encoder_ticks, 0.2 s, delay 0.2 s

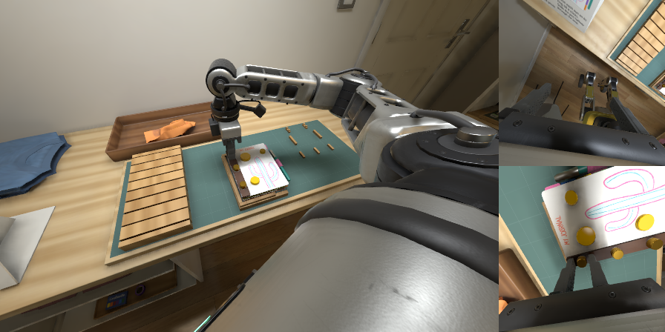R joints 71 57 -69 110 -98 98 165, 416 -255 81, 0 0 -100, -91 42 0, 26. L joints 157 56 -115 111 135 -108 54, 298 248 364, 0 0 -100, 0 -100 0, 110. Torso joints 351. Base. Head -41 48. Camera 99 -52 423, 51 -45 -74, -66 -75 0
2857,2702,1259,3302,935,3160,3929,26,3835,2682,742,3306,3584,818,2663,110,351,0,0,2048,1577,2589

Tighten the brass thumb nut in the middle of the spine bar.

2874,2701,1260,3304,949,3174,3526,26,3835,2682,742,3306,3584,818,2663,110,351,0,0,2048,1577,2589
